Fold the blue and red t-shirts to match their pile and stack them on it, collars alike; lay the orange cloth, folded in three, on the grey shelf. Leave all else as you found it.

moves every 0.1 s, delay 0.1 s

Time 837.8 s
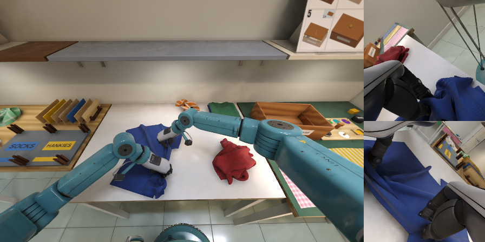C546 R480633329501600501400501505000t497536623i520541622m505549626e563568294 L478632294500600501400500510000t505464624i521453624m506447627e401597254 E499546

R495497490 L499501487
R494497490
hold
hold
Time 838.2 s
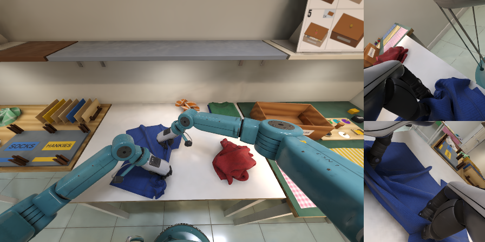C546 R480633328501600501400500505000t497536623i520541622m505549626e563568294 L478632292500600501400500510000t504464623i521453624m506447627e400597253 E499546

R495497492 B499501500
B490501500
B476500500
L500499488 B466500500
B466500500
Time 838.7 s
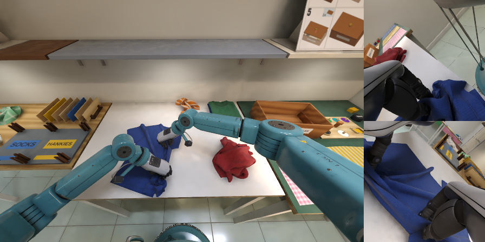C546 R480633328500600500400500505000t496536623i520541622m505549626e564568291 L478632292500600501400500510000t504464623i521454624m506447627e400597250 E499546

B476500500
hold
hold
hold
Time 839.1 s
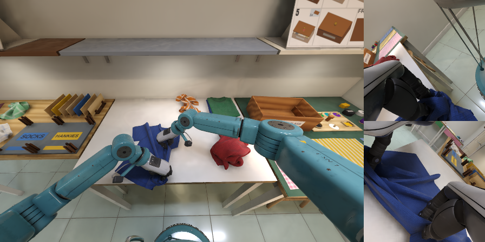C546 R480633329500600501400500505000t496536623i520541622m505549626e563568294 L478632293500600501400500510000t504464623i521454624m506447627e400597254 E499546

hold
hold
hold
hold
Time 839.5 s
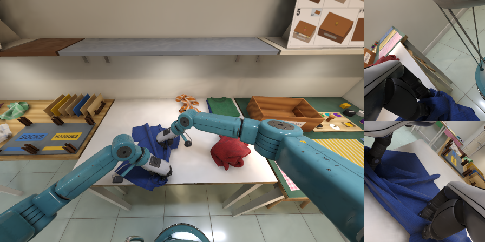C546 R480633328500600500400500505000t496536623i520540622m505549626e563568294 L478632292500600501400500510000t504464623i521454624m506447627e400597253 E499546

hold
R500499498500500500500 L500499498500500500500 B498500500
B488500500
B473500500
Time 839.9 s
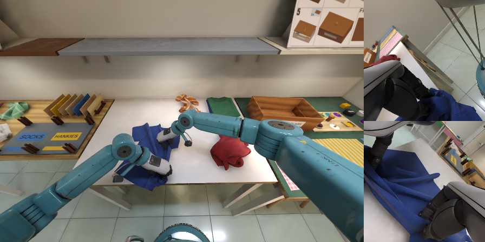C546 R480633329500600501400500506000t496536623i520540622m505549626e564568293 L478632293500600502400500509000t504464623i521454624m506447627e401597253 E499546

B459500499
B450500499
B446500499
B448500500
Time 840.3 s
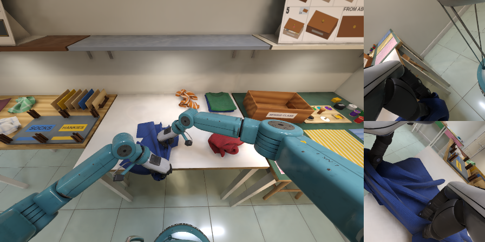C546 R480633330500600501400500506000t496538622i520540622m505549626e564568293 L478632294500600502400500509000t504464623i521454624m506447627e401597254 E499546

B456500500
B468500499
Lt519470488 B483500499
Li499506497
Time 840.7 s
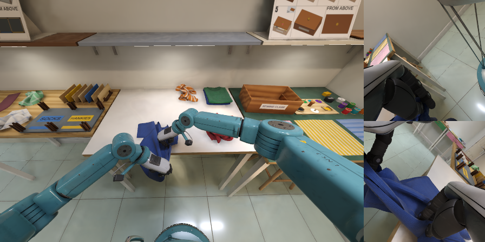C546 R481633331500600502400500506000t492542620i520537620m505548626e564568294 L478632295500600503400500509000t497455619i519470615m506444628e401597254 E499546

Lt521477491i500500501
R496498489t526530489 Lm499518491
hold
Lt521477491i499504497m500519490
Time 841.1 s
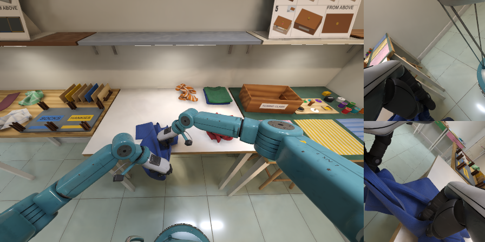C546 R480633330500600501400500506000t492542620i520537620m505548626e564568293 L478632294500600502400500509000t497454619i519468617m503443629e401597254 E499546

Ri499491495 Lt521476491
hold
Lm505521489
hold
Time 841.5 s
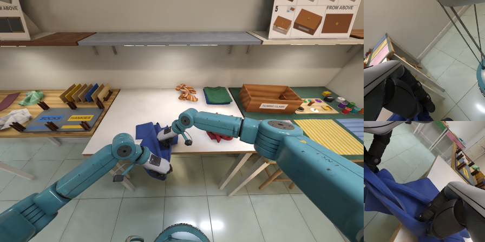C546 R480633330500600501400500506000t492543620i520536620m505548626e563568293 L478632294500600502400500509000t496454619i518471615m500443629e401597253 E499546

Lt522475491m505522489
R500498498500500500500 L500499497500500500500
hold
hold
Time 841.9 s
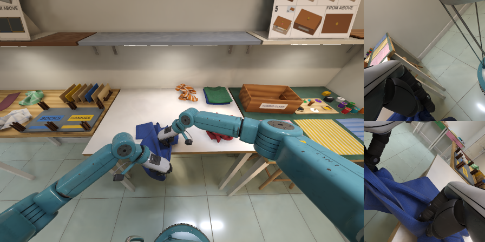C546 R481633331500600501400500507000t492543620i520537620m505548626e563568294 L478632295500600503400500508000t498452620i518471615m504441630e401597254 E499546

hold
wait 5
R498498496 L500499495
R498498499 L500499498
R498499502 L500500501
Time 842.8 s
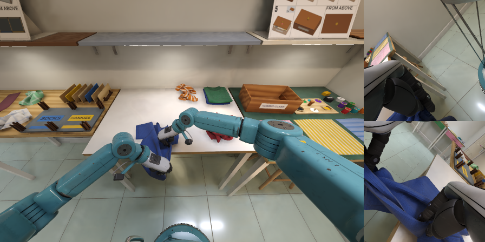C546 R481633332500600501400500507000t492543620i520536620m505548626e563568294 L478632296500600503400500508000t498452620i518471615m504441630e401597255 E499546

R499499505 L500500504
R499498505 L500499504
R499498504 L501499502t519477490
R499499502 L501500499
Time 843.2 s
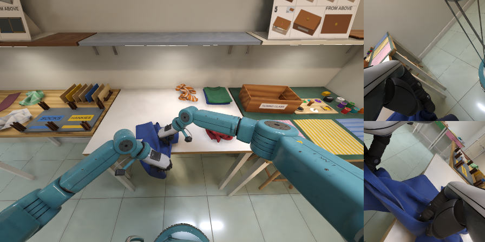C546 R481633335500600501400500507000t492543620i520536620m505548626e560569294 L478632299500600502400500508000t499452620i518471615m504441630e402596257 E499546

hold
hold
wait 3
R500498500
hold
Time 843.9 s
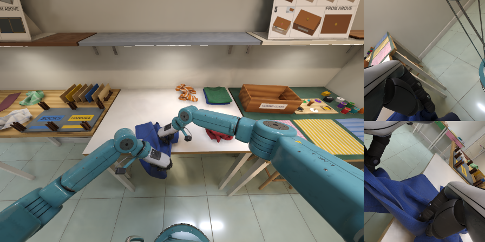C546 R480633335500600501400500507000t493543620i520536620m505548626e560569294 L478632300500600502400500508000t499452620i518471615m504441630e402596257 E499546

hold
hold
R500499503 L500500500
R500499506 L500500504
R501499507 L500500507
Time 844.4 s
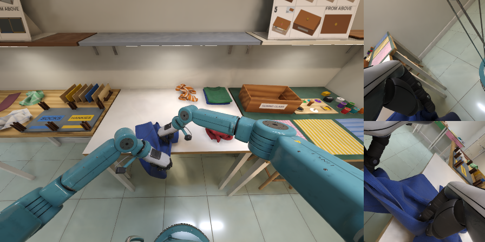C546 R480633337500600501400500507000t493543620i520536620m505548626e559569294 L478632301500600502400500508000t499452620i518471615m504441631e403596258 E499546

R501500508 L500500507
hold
hold
hold
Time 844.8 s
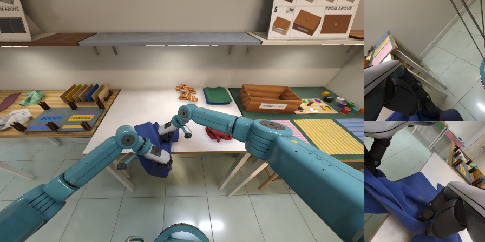C546 R480633338500600501400500506000t493543620i520536620m505548626e557569294 L478632303500600502400500509000t499451620i518471615m504441631e404596260 E499546

hold
R501499502
hold
hold
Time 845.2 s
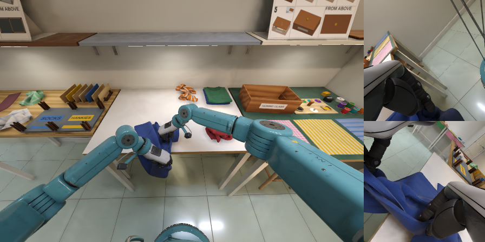C546 R480633339500600501400500506000t493543620i520536620m505548626e557569295 L478632303500600502400500509000t499451620i518471615m504441631e404596260 E499546

hold
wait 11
B492500500
B478500500
B463500500
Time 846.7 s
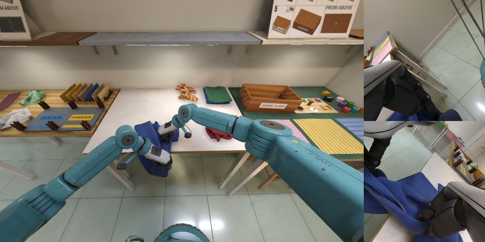C546 R481633338500600501400500506000t493543620i520536620m505548626e557568293 L478632303500600502400500508000t499452620i518471615m504441631e404596258 E499546

L501498495 B452500500
B448500500
B449500500
Rt528526492 B456500500
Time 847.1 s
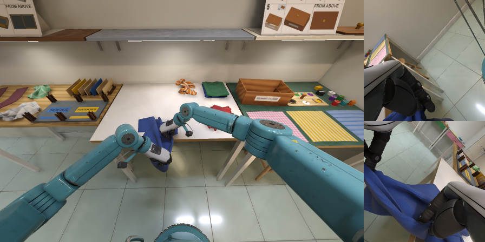C546 R482633342501600502400500508000t488547617i519533618m505545624e557568293 L478632305500600503400500507000t496450618i518471615m504443630e404595259 E499546

B469500500
R495499486 B485500500
L501499493
Rt527520494
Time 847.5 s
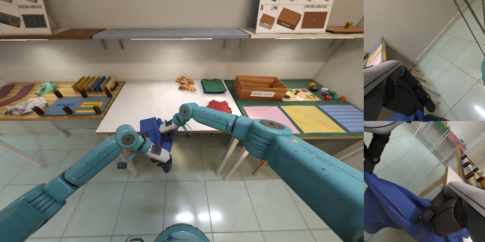C546 R481633340500600502400500508000t490552616i519532617m505545625e557568294 L478632305500600503400500508000t497449618i518471615m504443630e404596259 E499546

hold
Ri499497498
hold
hold
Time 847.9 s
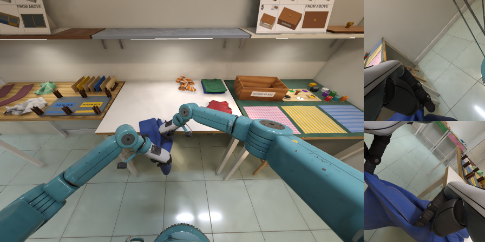C546 R481633340500600502400500507000t490552616i519532617m505545625e557568294 L478632304500600503400500508000t497449618i518471615m504443630e404596259 E499546

R500498498500500500500 L500499498500500500500
hold
hold
hold
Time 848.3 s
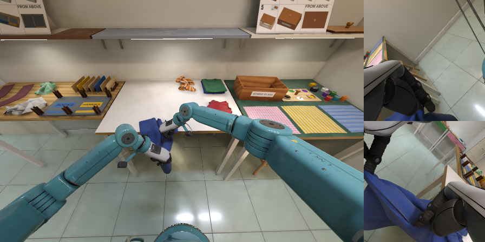C546 R482632342500600502400500508000t490552616i519532617m505545625e557568294 L477632306500600503400500507000t497449618i518471615m504443630e404595260 E499546

hold
hold
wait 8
R498500496 L501499496
R498500499 L501500497498501500500
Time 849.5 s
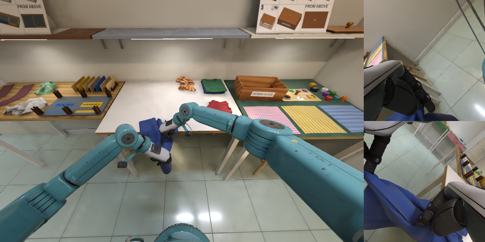C546 R482632342501600502400500508000t490552616i519532617m505545625e556568294 L477632306500600503400500507000t497449618i518471615m504443630e404595260 E499546

R498499501498499500500 L501501498497500500500
R498499502 L502501499
hold
hold
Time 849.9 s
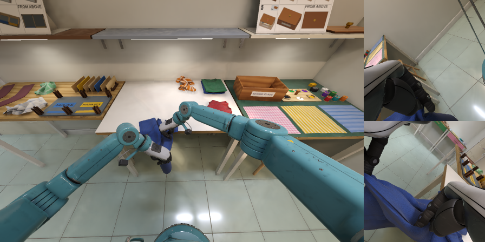C546 R481632344500600500400500508000t491552616i519532617m505545625e553568294 L477632307500600501400499506000t497449618i518471615m504443630e405595261 E499546

hold
Rt523515496i500501500m500495496
Rt521496504i502520507m499511500
Rt519473508i503540509m499528503
Rt518466509i503546507m499532503
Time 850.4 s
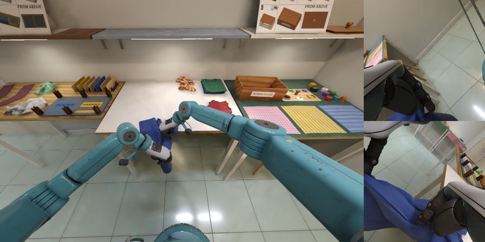C546 R481632344500600501400500508000t492551616i520542621m505549624e553568294 L478632307500600501400499506000t497449618i518471615m504443630e405595261 E499546

Rt516462506i500532502m499524499
R501500499500499500500t511478501m500513498
Rt507490500m500505499
Rt504499500
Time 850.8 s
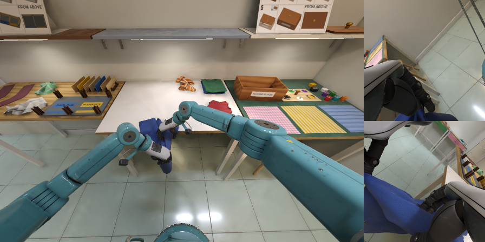C546 R481632343500600500400500507052t514513624i521580626m504580625e553568294 L477632307500600501400499506000t497449618i518471615m504443630e405595261 E499546

Rt500501500
hold
Ri500499500
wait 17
R499502499
R498504498
